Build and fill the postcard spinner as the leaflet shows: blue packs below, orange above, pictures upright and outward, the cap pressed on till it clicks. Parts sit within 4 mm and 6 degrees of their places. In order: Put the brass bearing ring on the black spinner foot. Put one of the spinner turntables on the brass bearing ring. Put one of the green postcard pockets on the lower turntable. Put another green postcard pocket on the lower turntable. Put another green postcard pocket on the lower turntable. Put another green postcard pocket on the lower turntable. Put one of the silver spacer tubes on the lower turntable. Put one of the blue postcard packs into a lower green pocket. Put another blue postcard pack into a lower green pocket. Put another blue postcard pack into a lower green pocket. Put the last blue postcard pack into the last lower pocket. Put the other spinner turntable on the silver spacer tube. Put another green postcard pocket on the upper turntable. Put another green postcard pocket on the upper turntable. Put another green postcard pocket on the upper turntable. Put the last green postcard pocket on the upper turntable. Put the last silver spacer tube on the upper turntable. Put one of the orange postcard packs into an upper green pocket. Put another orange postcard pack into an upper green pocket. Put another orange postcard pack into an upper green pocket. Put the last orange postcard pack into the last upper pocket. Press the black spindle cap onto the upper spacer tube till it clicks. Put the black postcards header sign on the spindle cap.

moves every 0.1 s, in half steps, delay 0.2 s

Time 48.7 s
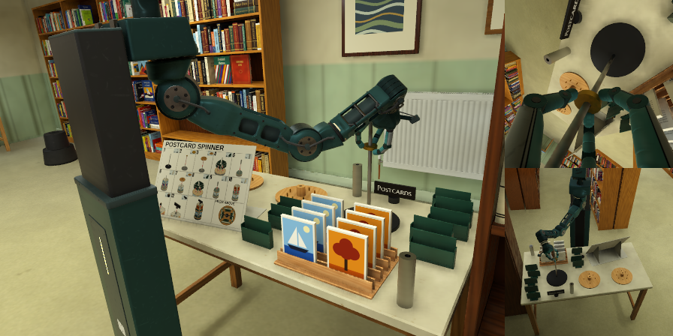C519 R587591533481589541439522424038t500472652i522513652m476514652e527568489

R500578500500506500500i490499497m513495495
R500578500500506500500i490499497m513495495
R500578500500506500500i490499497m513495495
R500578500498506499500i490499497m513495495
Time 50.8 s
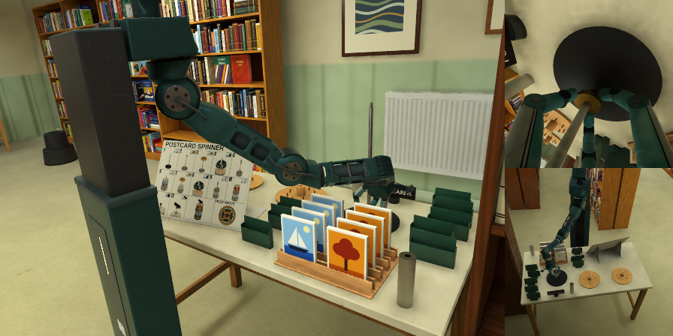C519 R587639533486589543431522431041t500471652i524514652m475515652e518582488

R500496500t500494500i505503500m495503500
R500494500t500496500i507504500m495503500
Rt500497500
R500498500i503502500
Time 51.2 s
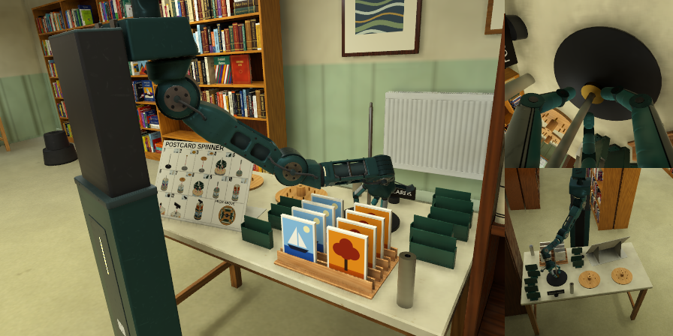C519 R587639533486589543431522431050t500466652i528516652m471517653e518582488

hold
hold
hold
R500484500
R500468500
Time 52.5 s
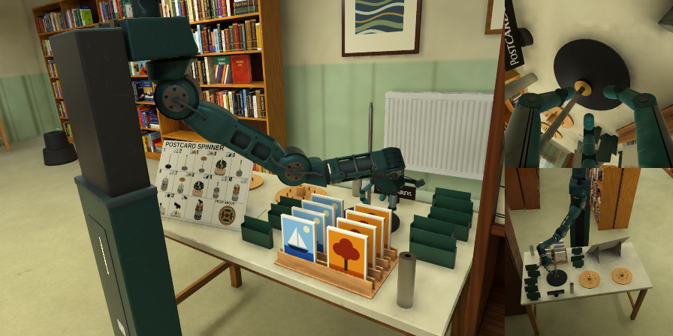C519 R591630516486589543431522431050t500466652i529517652m472516652e521579481

R459468478497490508500t500500501i500500501m499500500
R436462501493488510500i502501501
R417458520489486512500
R405456531486486510500t500499500
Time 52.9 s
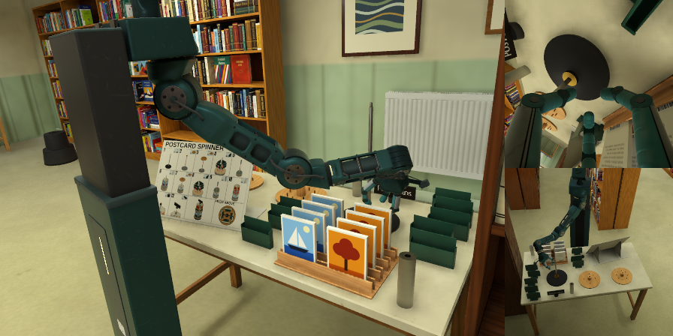C519 R583624512480589540435518426046t500468653i527516652m473515652e518582478

R398454540482482504500
R395454548480480501500
R396456561481478496500
R399460573481476492500
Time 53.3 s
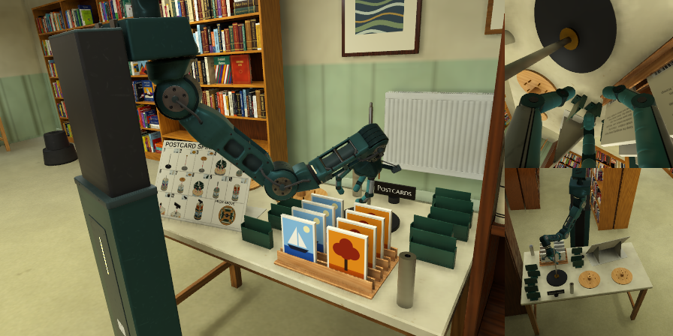C519 R563615519474593526443507418050t500467653i529517653m472516652e509592485

R409466587484470484500
R424472601488466482500
R442482613494464481500
R462492620497464480500
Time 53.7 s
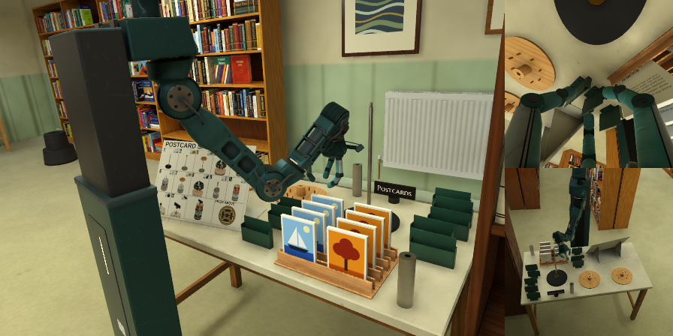C519 R544608536481598510462502408050t500467653i529517653m471516652e502595497

R475502622501468481500
R483510625502470484500
R488518624502472487500
R491526623501474488500
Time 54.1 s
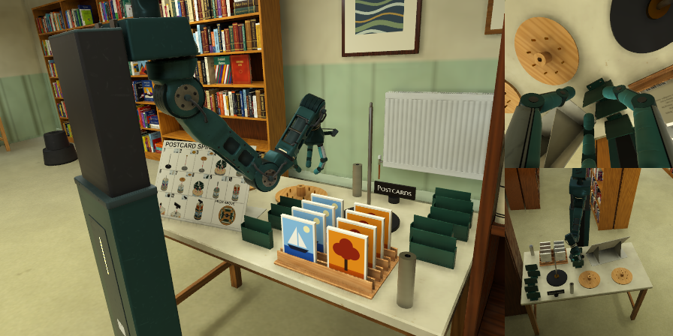C519 R538609565493600505488504401050t500467653i529517653m471516652e498593512

R493536620499478492500
R494544613496480492500
R494556589496484492500
R496562558499490494500
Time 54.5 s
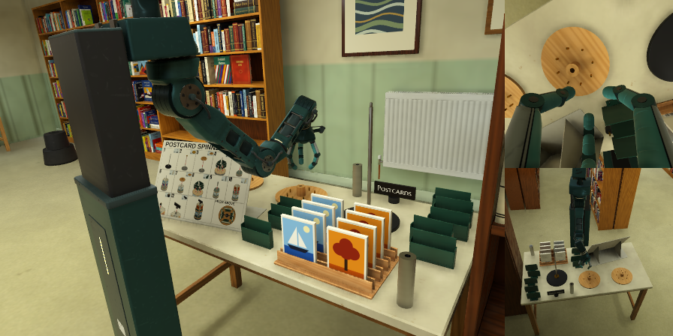C519 R537615586498600501503501400050t500467653i529517653m471516652e497585525

R498556528500496497500
R500538510
R502520501
hold
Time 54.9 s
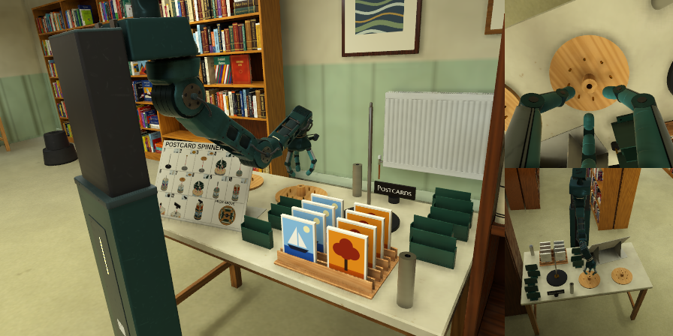C519 R536626595500600499508499400050t500467653i529517653m471516652e495583529

hold
hold
R501516498
R502530497
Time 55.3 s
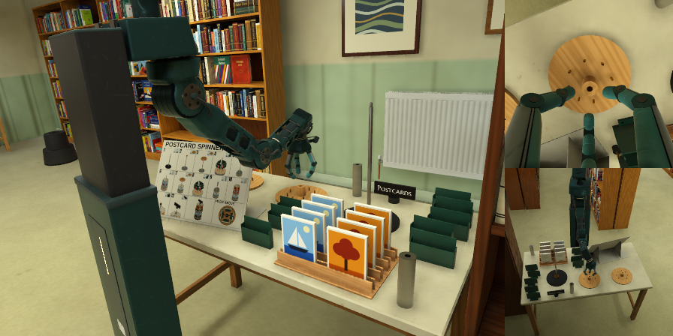C519 R536627595500600500508500400050t500467653i529517653m471516652e495584529

R503544495
R502550497t500503500i497499500m502499500
R501548498t500503499i497498499
R500536500t500508498i490494497m509495498
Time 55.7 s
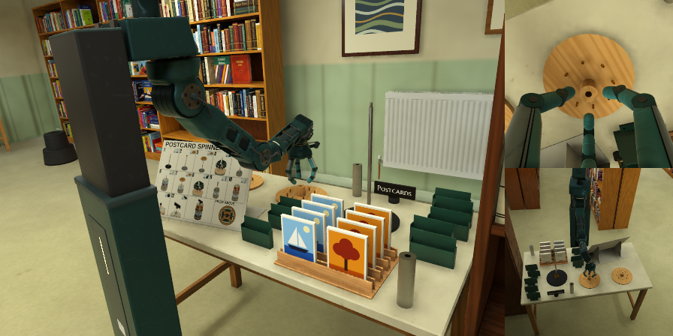C519 R537635594500600500508500400049t500467653i529517653m472516652e494585527

R500522500t500502500i498499500m502499500
R500516500t500505499i494497498m505497498
R500508500t500498501i503502501m498501501
Ri502501501
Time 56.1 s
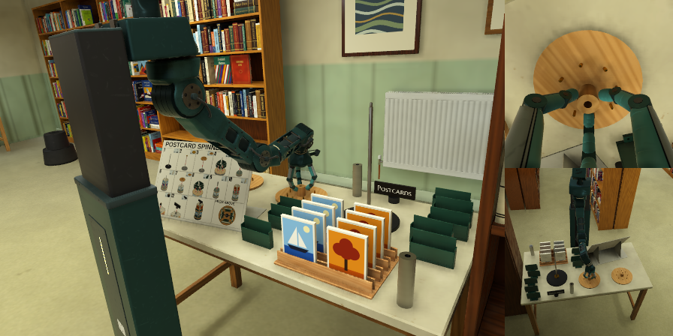C519 R537641594500600500507500400038t500472652i523513651m476514651e494585527

hold
hold
Rt500504500i497498500m503498500
R500502500i496498500
Rt500505500m504498500
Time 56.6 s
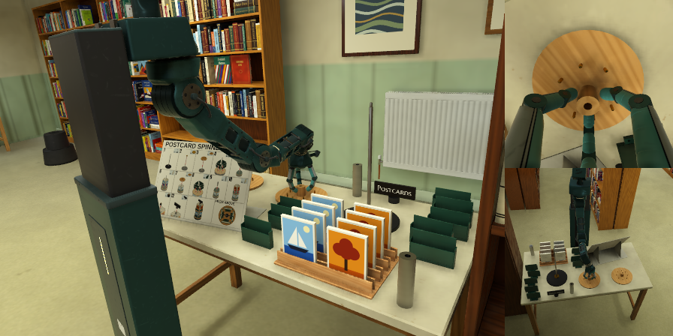C519 R537641594500600500507500400040t500471652i525514652m475514652e494586527

R500500500502498501500t500504500i496498500m504498500
Rt500504500i496498500
R501500498500500500500t500499500i496498500m499500500
Rt500504498i496498498m505497498
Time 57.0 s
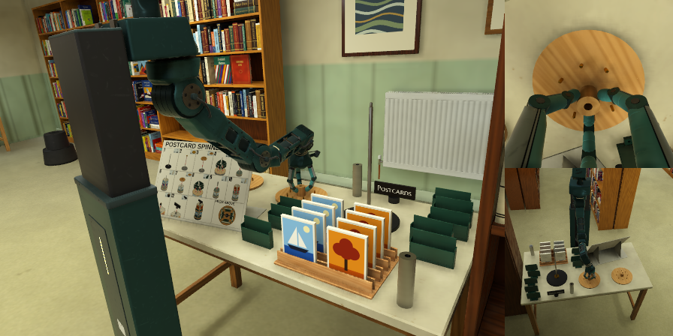C519 R537642594500600501508501400032t500476653i521512653m479512653e494586527

Rt500510495i489494494m512493494
Rt500513495i487493493m515491493
hold
hold
R500482500
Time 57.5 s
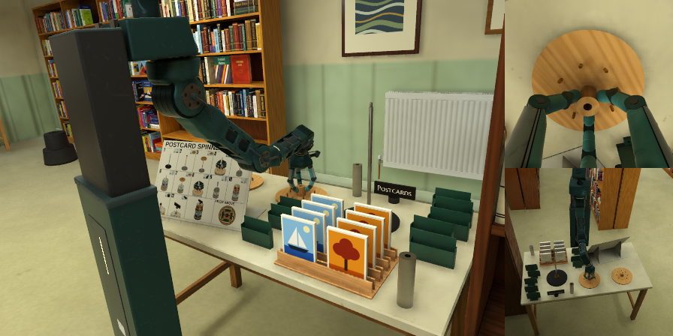C519 R537642594500600500508500400029t500477652i519511652m480512652e494586527

R500462500
R506434499t500513495i487492494m515491493
R511412495500502500500t500515494i485491492m517490492
R525394488502508501500t500516493i483490491m518488490
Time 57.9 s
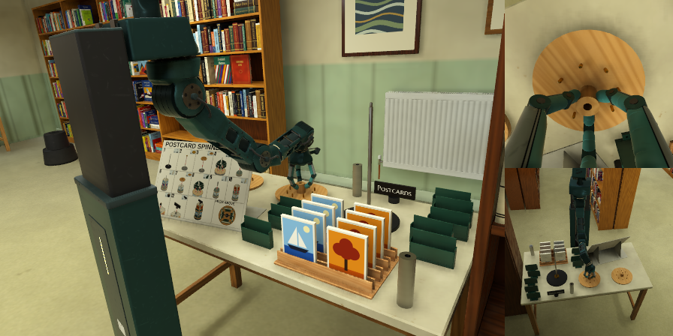C519 R537635594500600500508500400029t500477652i519511652m480512652e494585527

R537388482502510501500t500517493m519488490
R545386478502512501500m518488490
R549386476502512501500i483490491m518488490
R548388473502512501500
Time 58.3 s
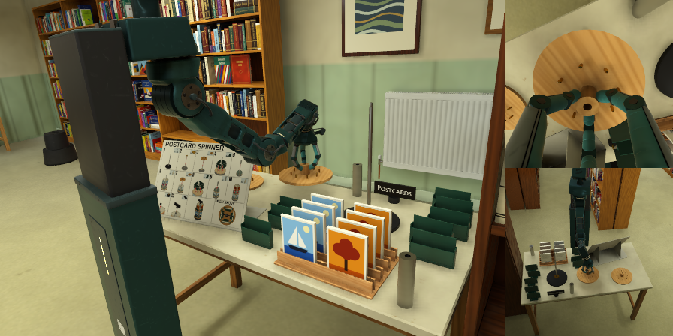C519 R545610590499600502500502400028t500477652i518511651m480511652e501579528

R550388471500512500500m518488490
R547386472500512500500i483489491m518488490
R545386471500510500500m518488490
R545386468500510500500i483489491m518488490
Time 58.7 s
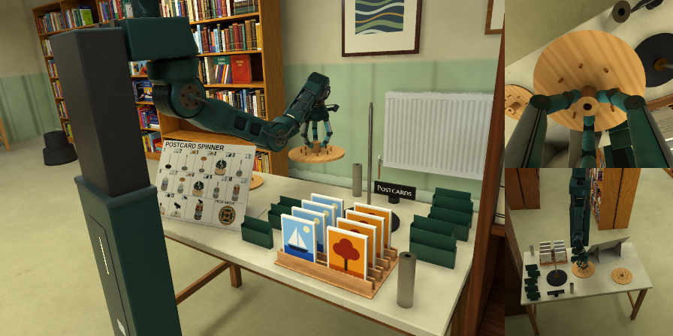C519 R554589585499600503493503400028t500477652i518511651m480511652e510567529

R544388465499512502500t500517492i483489491m518488490
R544386462499512502500i483489491m518487490
R542388458500512500500i483489491m518487490
R541390453500514500500i483489491m518487490
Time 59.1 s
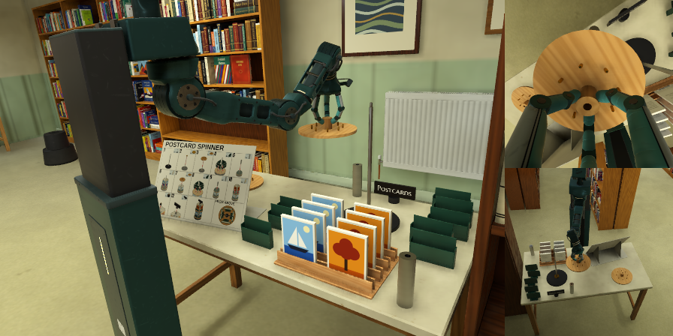C519 R564566577499600502484502401028t500477652i518511652m480511652e519549528

R541394446500514500500i483489491m518487490
R541398438500516500500i483489491m518487490
R540404433500518500500i483489491m518487490
R542414420500522500500i483489491m518487490
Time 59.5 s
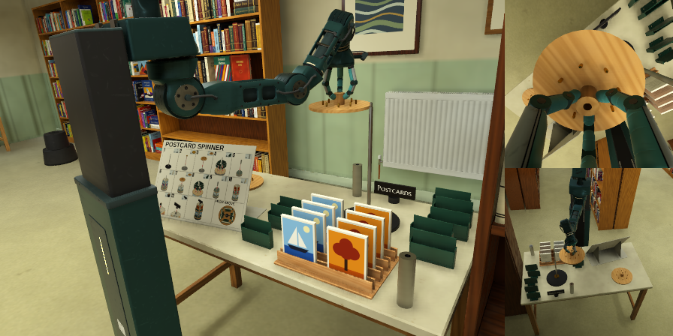C519 R573541565499600503473502404028t500477652i518511652m480511652e526530523

R542428410498524499500i483489490m518487490
R543454398498526499500i483489490m518487490
R541480397498526499500i484489490m517487490
R534514411497522498500i484489491m517487490
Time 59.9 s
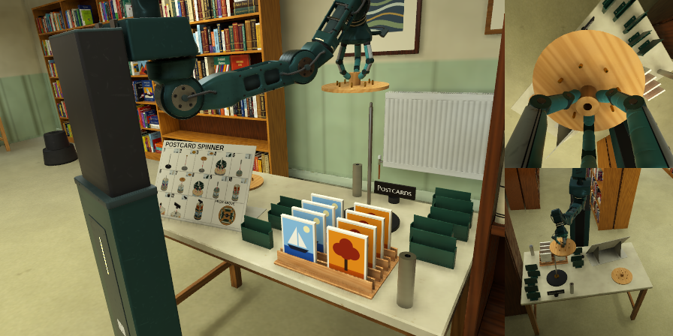C519 R581529548499600502458502409028t500477652i518511652m480511652e531518512

R522540437497516498500i484489491m517486490
R510546468497510500500i484489491m517486490
R503536490i484489491m517486490
R498518499i484489491m517486490
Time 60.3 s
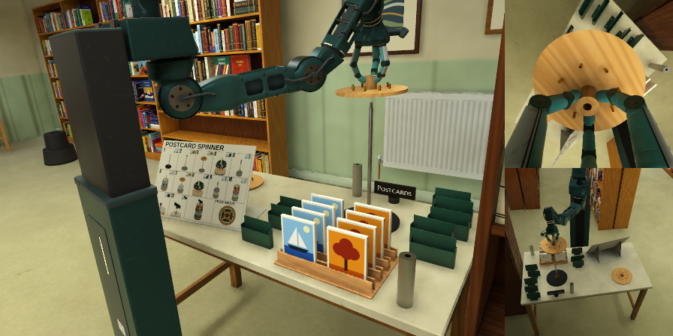C519 R587535533500600501447501415028t500477652i518511651m480511652e534526505

R498504499i484489491m517486490
Ri484489491m517486490
Ri484489491m517486490
Ri484489491m517486490
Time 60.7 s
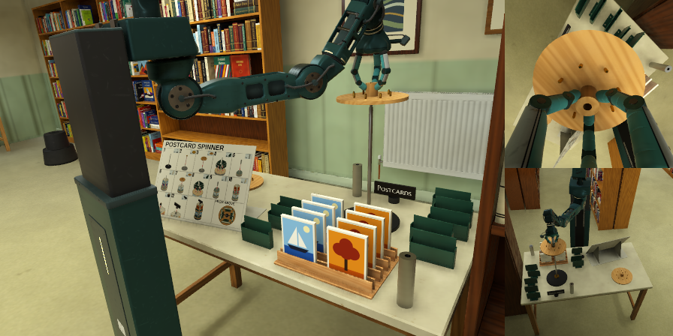C519 R587538533500600500447500415028t500477652i518511652m480511652e534528505

R499502502503500500500i484489491m517486490
R497508500i484489491m517486490
R497510498503500500500i484489491m517486490
R498510499503500500500i484489491m517485490
R498510499i484489491m517485490
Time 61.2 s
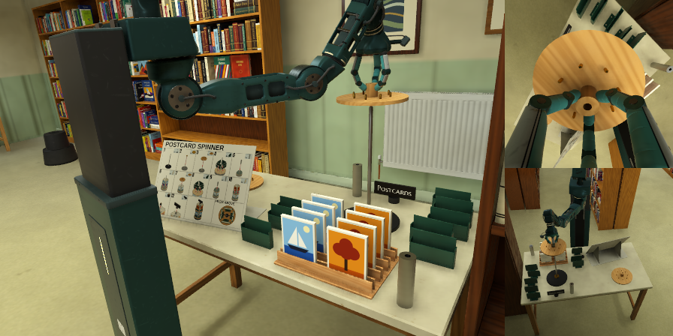C519 R587539533500600502447502415028t500477652i518511652m480511652e534530504

R500510500i484489491m517485490
R500510500i484489491m517485490
R498510499i484488491m517485490
R498510499i484488491m516485490
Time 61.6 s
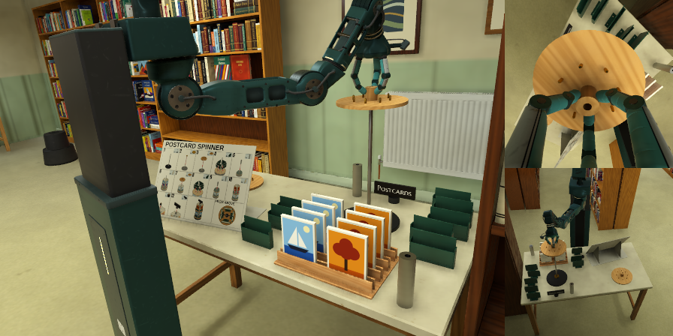C519 R587542533500600503447503415028t500477652i518511652m480511652e534533504

R498508499i484488491m516485490
R500508500i484488491m516485490
R500510500i485488491m516485490
R499508502i485488491m516485490
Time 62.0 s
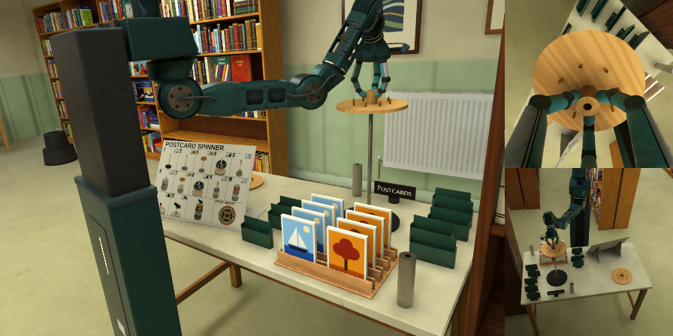C519 R587544533500600503447503415028t500477652i518511652m480511652e534535504

Ri485488491m516485490
Ri485488491m516485490
R498496499i485488491m516485490
Ri485488491m516485490
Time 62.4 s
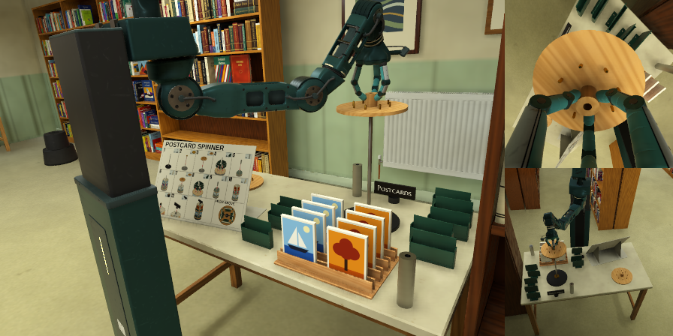C519 R587545533500600503447503415028t500477652i518511652m480511652e534536504

Ri485488491m516484490
R498502499i485488491m516484490
R498516499i485488492m516484490
R500532500i485488492m516484490
R500542500i485488492m516484490
R500546500502500501500i485488491m516484490
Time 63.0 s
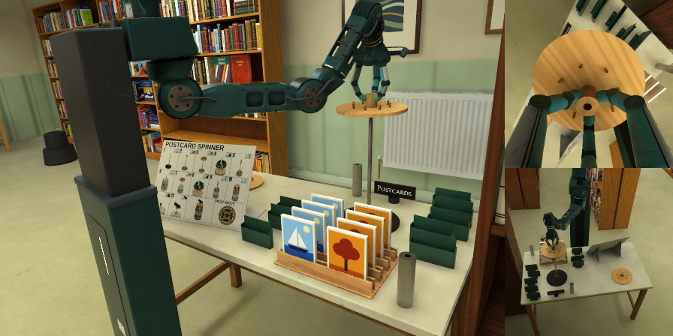C519 R586548533500600503447503415028t500477652i518511652m480511652e533540504

R501538498511500505500i485488491m516484490
R501528496519500511500i485488491m516484490
R502528494532500518500t500518492i485488492m516484490
R503538492540500523500t500517492i486489492m516484490
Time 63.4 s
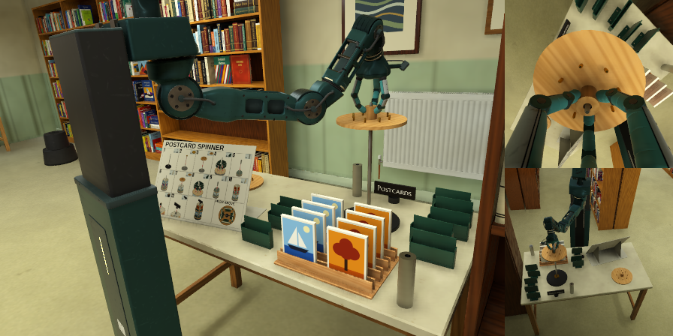C519 R587557533497599510447506416028t500477652i518510651m480511652e533546501

R503542492543500526500i486489493m516484490
R505540493540500523500i487489493m516484489
R502534497530500516500i488489494m516484490
R501534498519502511500i487489494m516483489
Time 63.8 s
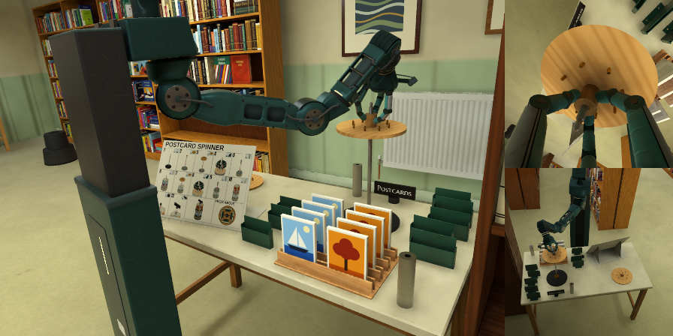C519 R587564532483593533445519419029t500476653i518510650m480511652e533552490

R500548500510502507500i487489494m516483489
R499566502505504503500i487489494m516483489
R499574502503506502500i487489494m516483489
R499576502503506502500i487489494m516483489
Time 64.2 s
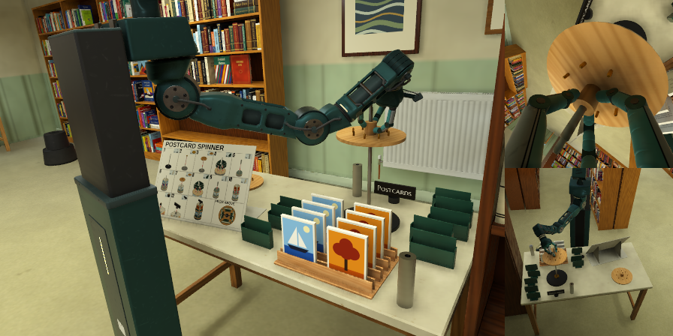C519 R587572532478587544443525422030t500475653i519511650m480512652e531559488

R499576502502506501500i487489494m516483489
R499578502502506501500i488489494m516483489
R499578502503506500500t500519490i488489494m516483489
R499576502504506501500i488488494m515483489
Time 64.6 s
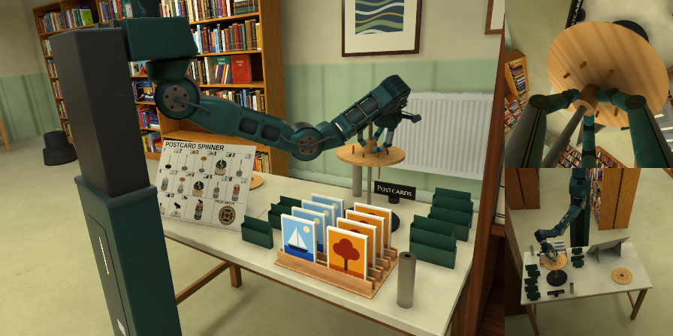C519 R587587532480587545439524425030t500475653i519511651m480512652e527569487

R499574502503506502500i487488494m515483490
R499574502502508501500t500519491i488488494m515483490
R498576503i488488494m515483490
R499574502503506500500i488488494m515483490
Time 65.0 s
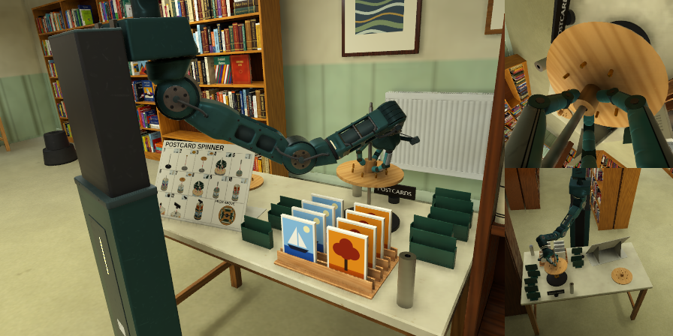C519 R587604532481587546436525428030t500475652i519511651m480512652e522576487

R499574502502506501500i488488494m515483489
R499576502502508501500i488488494m515483489
R499574502503506500500i488488494m515483490
R499568502503506500500i488488494m515483490
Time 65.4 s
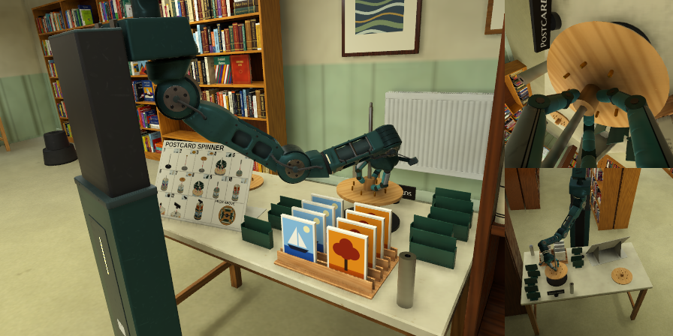C519 R587619532484587546432524430030t500475652i520511651m480512652e519581487

R499552502i488488494m515483490
R499534502503504500500i488488494m515483490
Ri488488494m515483490
R499504502i488488494m515482490
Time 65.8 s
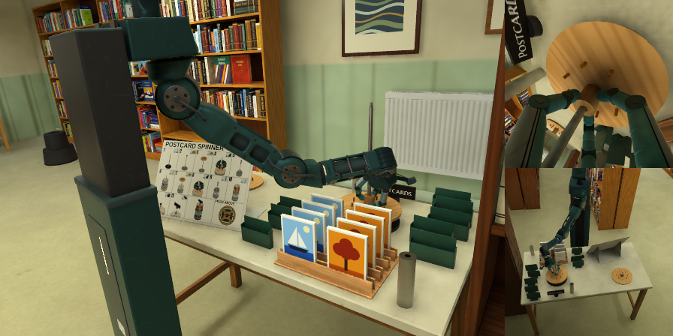C519 R587633532486587547430525434030t500475652i520511651m480512652e517583486

Ri488488494m515482490
Ri488488494m515482490
Ri488488494m515482489
R500506503i488488494m515482489
R500512503i489488494m515482489
R499514502i489488494m515482489
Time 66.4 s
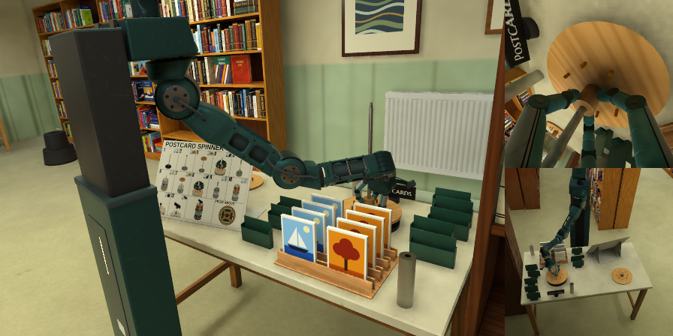C519 R587633532486587547429525434030t500475652i520511651m480512652e517583487

R499512502i489487494m515482489
Ri489488495m515482490
Ri489488495m515482490
Ri489488495m515482490
